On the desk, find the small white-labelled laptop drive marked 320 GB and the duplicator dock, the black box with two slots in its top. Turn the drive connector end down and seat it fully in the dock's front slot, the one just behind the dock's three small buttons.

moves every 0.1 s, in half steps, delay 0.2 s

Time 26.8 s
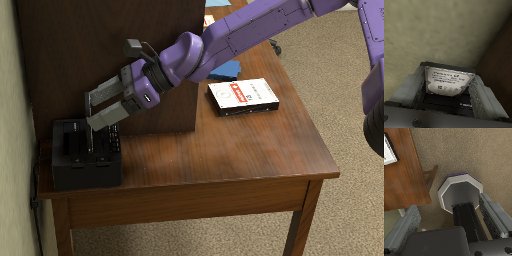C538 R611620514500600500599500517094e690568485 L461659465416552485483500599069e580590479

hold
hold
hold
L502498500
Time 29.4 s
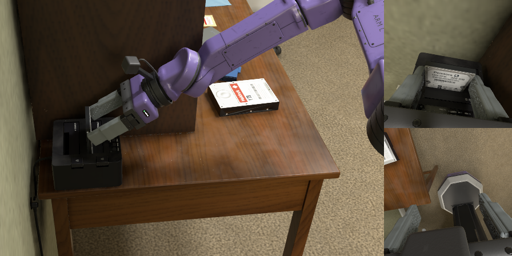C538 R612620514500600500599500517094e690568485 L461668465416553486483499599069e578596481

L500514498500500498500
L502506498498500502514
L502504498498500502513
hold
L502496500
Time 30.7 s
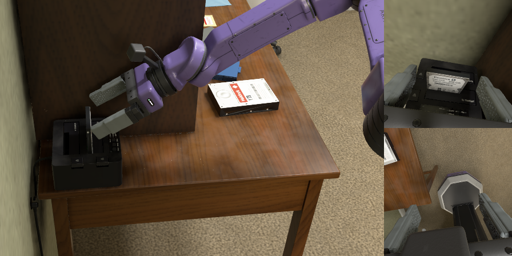C538 R611620514500600500599500517094e690568485 L463659465415551486484500599094e583589479

L508424500
L504458501
hold
hold
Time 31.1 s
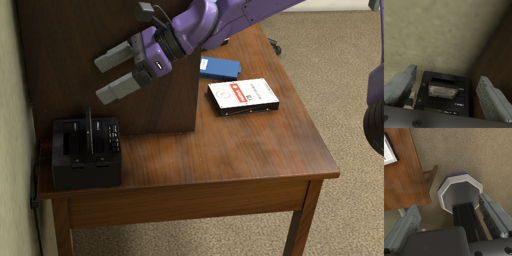C538 R611620514500600500599500517094e690568485 L466641465415551486484500599094e587574470

hold
hold
hold
hold
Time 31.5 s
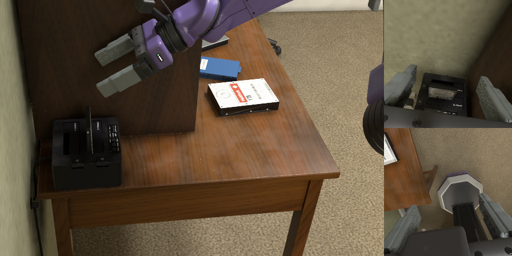C538 R611620514500600500599500517094e690568485 L466638466415551486483500599094e587572469

hold
hold
hold
hold
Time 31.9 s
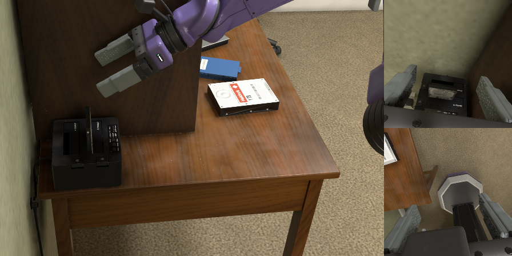C538 R611620514500600500599500517094e690568485 L466638466415551486483500599094e587572469

hold
hold
hold
hold
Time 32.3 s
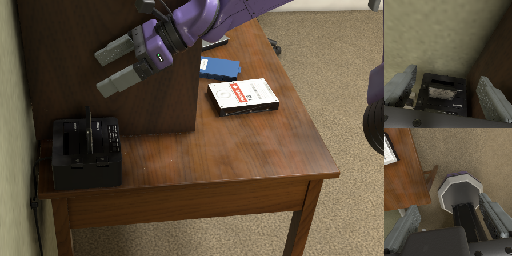C538 R611620514500600500599500517094e690568485 L466638466415551486483500599094e587572469

done
